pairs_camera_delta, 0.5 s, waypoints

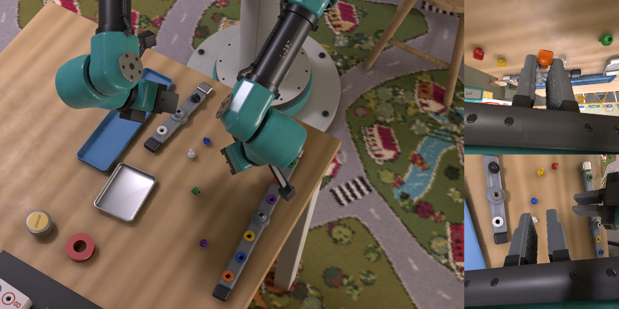R -122 -98 1367, 64 13 76, 74 16 -65, 15. L 9 4 1425, -36 16 92, -82 41 -39, 15. Camera 1301, 2 -50 -87

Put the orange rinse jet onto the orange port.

R: position x=+70 y=+13 z=+3 | L: position x=+14 y=-29 z=-1 rotation rx=-15.7 ry=-7.2 rz=+47.5 grip=-5
